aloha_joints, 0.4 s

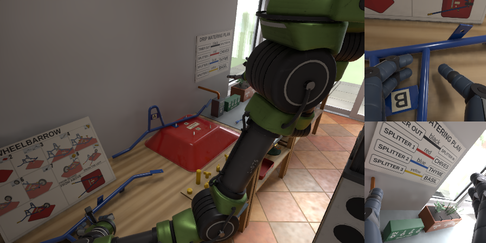R joints 46 11 109 49 -72 15, 599 -586 341, 88 -48 1, -39 -69 61, 126, tips 0 -75 146, 12 74 147, -12 74 147. L joints 52 12 70 64 -103 10, 528 463 32, 81 -17 -55, -17 -98 5, 38, tips 0 28 146, 12 -27 147, -12 -27 147. Torso joints 638. Base. Camera -51 672 730, 57 -66 -48, -75 -66 1
[0.903, 0.205, 1.217, 1.118, -1.793, 0.181, 0.30, 0.000, 0.028, 0.146, 0.012, -0.027, 0.147, -0.012, -0.027, 0.147, 0.807, 0.197, 1.911, 0.851, -1.258, 0.255, 1.00, 0.000, -0.075, 0.146, 0.012, 0.074, 0.147, -0.012, 0.074, 0.147, 0.638, 0.000, 0.000, 0.000]

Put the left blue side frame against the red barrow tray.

[0.885, 0.222, 1.176, 1.118, -1.763, 0.167, 0.30, 0.000, 0.029, 0.146, 0.012, -0.027, 0.147, -0.012, -0.027, 0.147, 0.807, 0.196, 1.912, 0.852, -1.258, 0.254, 1.00, 0.000, -0.075, 0.146, 0.012, 0.074, 0.147, -0.012, 0.074, 0.147, 0.638, 0.000, 0.000, 0.000]
